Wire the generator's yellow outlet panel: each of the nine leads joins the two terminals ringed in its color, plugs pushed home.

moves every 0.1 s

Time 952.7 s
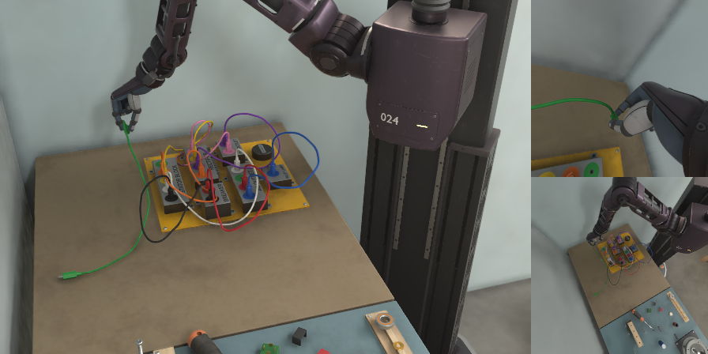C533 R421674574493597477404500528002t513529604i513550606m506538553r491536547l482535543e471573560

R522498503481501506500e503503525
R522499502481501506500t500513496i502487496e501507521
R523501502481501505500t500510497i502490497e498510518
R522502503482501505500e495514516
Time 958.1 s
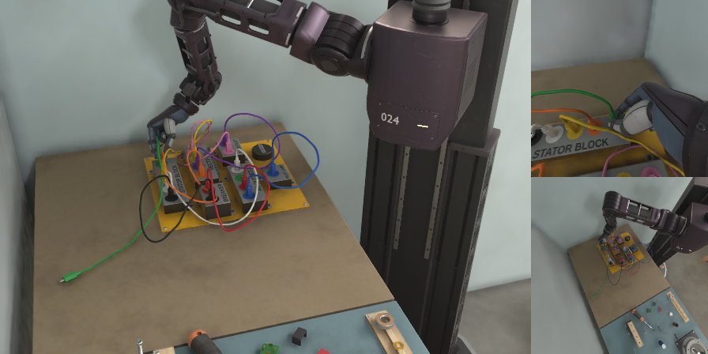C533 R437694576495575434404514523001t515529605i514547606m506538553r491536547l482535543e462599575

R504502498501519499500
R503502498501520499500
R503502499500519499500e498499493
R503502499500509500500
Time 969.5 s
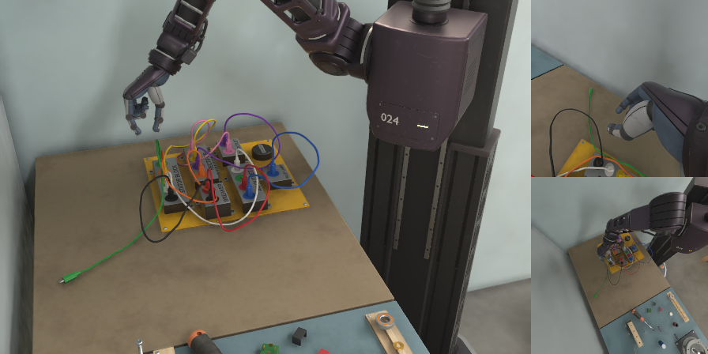C533 R440651530509595472404500471011t513522604i513556605m505536562r491534555l482533550e490564517

R501495500
hold
hold
hold
B496499505
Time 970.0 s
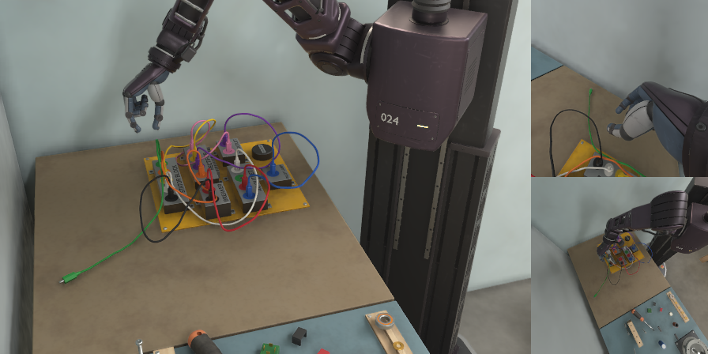C533 R440650530509595472404500471011t513522604i513556605m505536562r491534555l482533550e490563517

B484497518
B469493536
B455489551
B448487559
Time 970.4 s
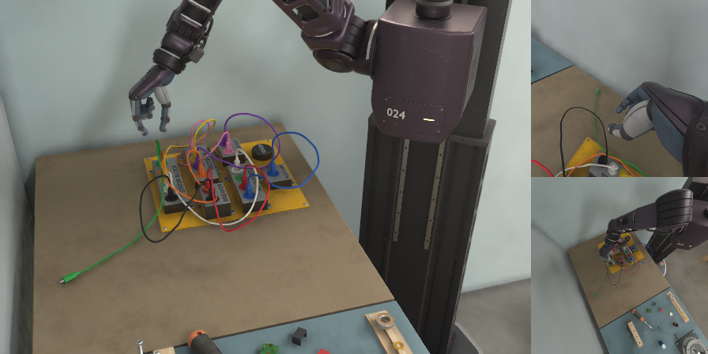C533 R445650528511596473408500462011t513522604i513556605m505536562r491534555l482533550e496563521

B448487559
B455489552
B468492538
B484496520
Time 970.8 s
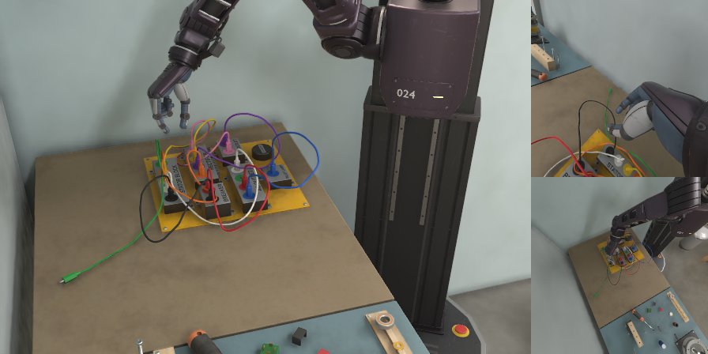C533 R454650529515595474414500449011t513522604i513556605m505536562r491534555l482533550e506563528

hold
hold
hold
hold
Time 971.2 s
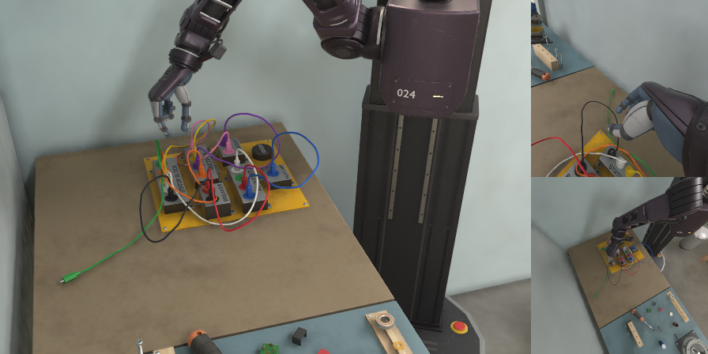C533 R454650527516596475415500448011t513522604i513556605m505536562r491534555l482533550e506563528

hold
hold
hold
R500500498501499501500
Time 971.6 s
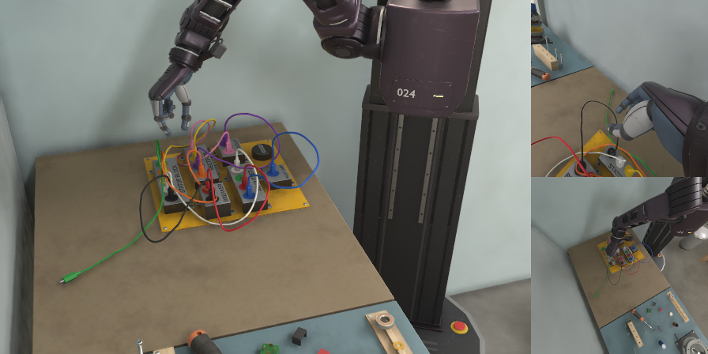C533 R454650527516595475415500448011t513522604i513556605m505536562r491534555l482533550e506563528

R498500497502497501500
R494502493504493503500
R491503489506489504500
R488504486508486506500
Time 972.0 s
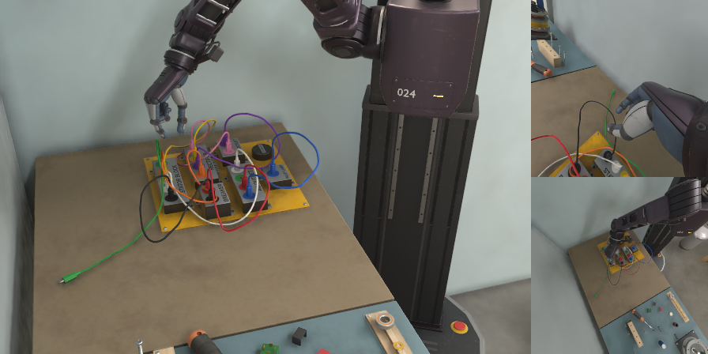C533 R452651525515597480419500441011t513522604i513556605m505536562r491534555l482533550e506565526

R486504485509485507500
R486505484509484508500
R486505484509484509500
R486505484509484509500
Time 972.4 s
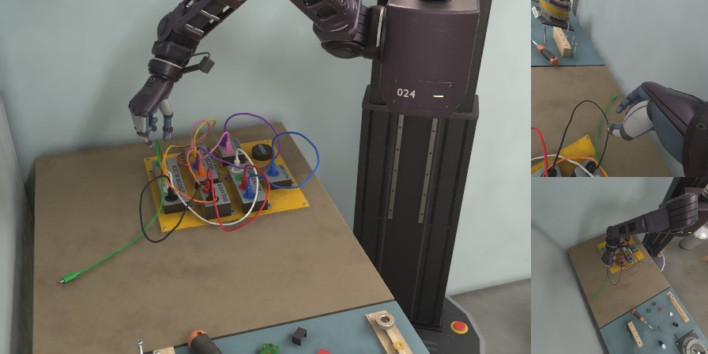C533 R447653521509599493431501427011t513522604i513556605m505536562r491534555l482533550e505570521

R486505484508484510500
R486505484507484510500
R487505485506484510500e495511494
R487505486506484511500e495511495
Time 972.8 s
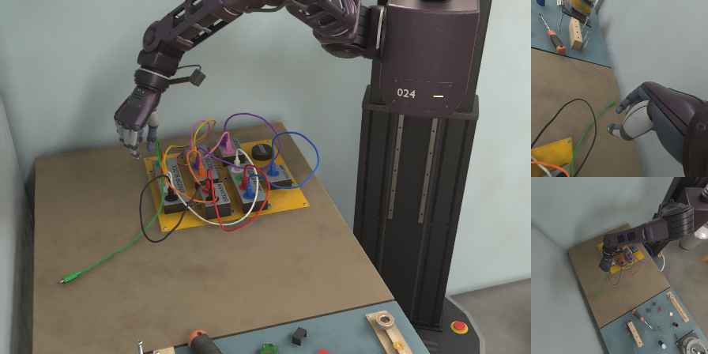C533 R440655514495600506451502413011t513522604i513556605m505536562r491534555l482533550e504575517

R487505486505484511500e495511494
R487505486505484511500e495512494
R486505485504484512500
R486505486504484512500
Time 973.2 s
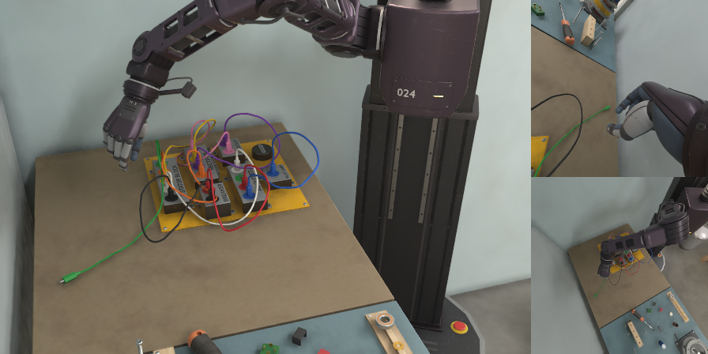C533 R434658508478597510470503405011t513522604i513556605m505536562r491534555l482533550e502579514

R487505487503484512500
R487505487502484512500
R487506486502484512500
R487506486501484512500
